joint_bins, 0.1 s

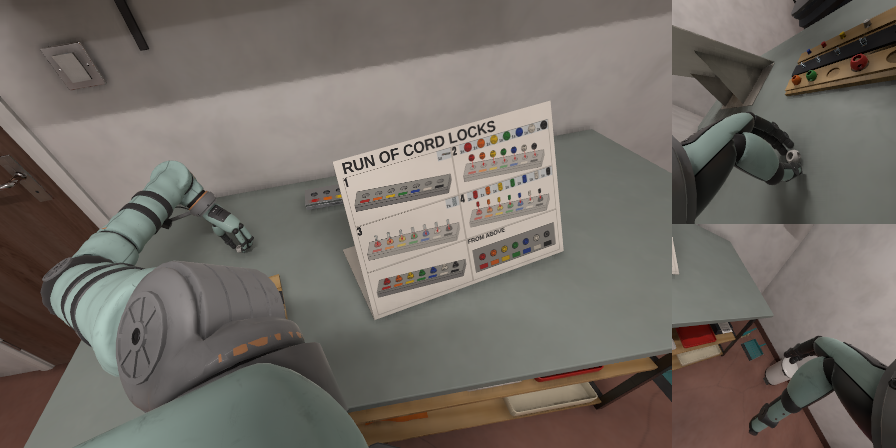R joints 107 83 -69 132 -128 100 -134, 428 -185 278, 0 0 -100, 100 0 0, 81, tips 13 -10 103, 18 89 104, 3 90 105. L joints -46 51 57 76 148 -117 -61, 60 647 19, 0 0 -100, -71 70 0, 20, tips 12 -23 105, 20 -56 105, 5 -55 105. Torso joints 225. Base. Head 62 39. Camera 106 77 514, 26 68 -68, 88 -46 -13

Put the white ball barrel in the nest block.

128 128 128 128 128 128 128 255 128 128 128 128 128 128 128 128 128 128 128 128 129 127 128 129 63 128 128 128 128 128 128 128 128 128 128 128 128 128 128 128
